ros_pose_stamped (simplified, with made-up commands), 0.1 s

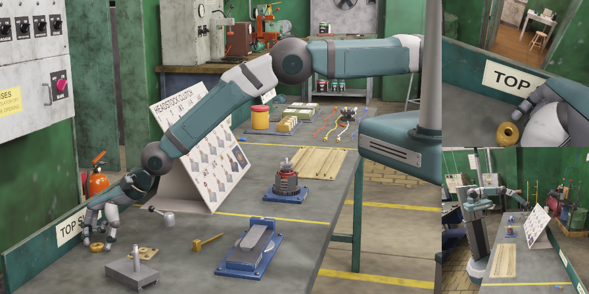R 390 701 12, -22 30 -93, 81 59 0, 28, tips 15 17 124, 15 77 125, 6 44 74. Base. Camera -849 923 543, 89 -38 -25, -40 -92 -2
pose: {position: {x: 0.3896, y: 0.7012, z: 0.0117}, orientation: {x: -0.446, y: -0.874, z: -0.085, w: 0.171}}
gripper: {position: 0.0281}
thumb: {thumb_x: 0.0146, thumb_y: 0.0170, thumb_z: 0.1243}
index: {index_x: 0.0151, index_y: 0.0767, index_z: 0.1254}
middle: {middle_x: 0.0060, middle_y: 0.0436, middle_z: 0.0738}
base: {forward: 0.0000, left: 0.0000, turn_left: 0.000}

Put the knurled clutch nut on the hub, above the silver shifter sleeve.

pose: {position: {x: 0.3896, y: 0.7011, z: 0.0113}, orientation: {x: -0.447, y: -0.874, z: -0.085, w: 0.169}}
gripper: {position: 0.0235}
thumb: {thumb_x: 0.0146, thumb_y: 0.0220, thumb_z: 0.1243}
index: {index_x: 0.0151, index_y: 0.0717, index_z: 0.1254}
middle: {middle_x: 0.0060, middle_y: 0.0437, middle_z: 0.0735}
